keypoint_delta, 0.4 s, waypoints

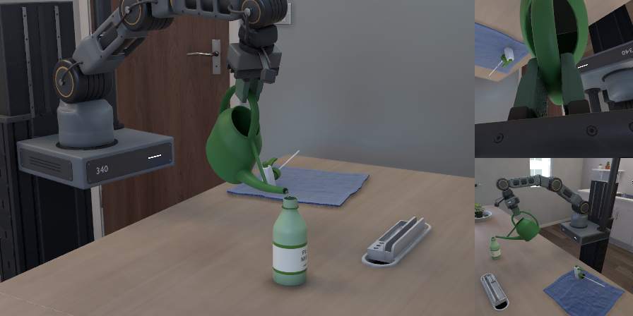R 18 221 1440, -16 93 34, -90 0 -43, 17. Camera 567, 0 24 97, 100 1 0

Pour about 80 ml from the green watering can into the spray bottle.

R499499501486500493517501507
